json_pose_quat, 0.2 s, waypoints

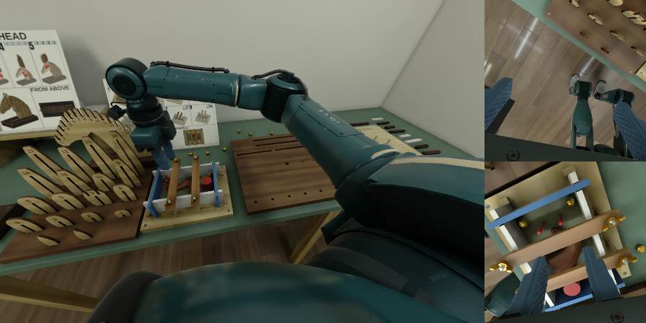R 492 -39 136, 1 -1 -100, 86 -51 1, 38. L 438 325 298, 0 0 -100, 0 -100 0, 110. Base. Head -31 43. Camera 100 -43 439, 62 -38 -68, -52 -85 0
{"right": {"position": [0.492, -0.039, 0.136], "rotation": [0.008, 0.870, 0.494, 0.000], "gripper": 0.038}, "left": {"position": [0.438, 0.325, 0.298], "rotation": [0.000, -1.000, 0.000, 0.000], "gripper": 0.110}, "base": [0.000, 0.000, 0.000], "head": [-0.550, 0.750]}

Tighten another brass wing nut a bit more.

{"right": {"position": [0.520, -0.049, 0.137], "rotation": [0.007, 0.636, 0.772, 0.002], "gripper": 0.037}, "base": [0.000, 0.000, 0.001], "head": [-0.548, 0.750]}
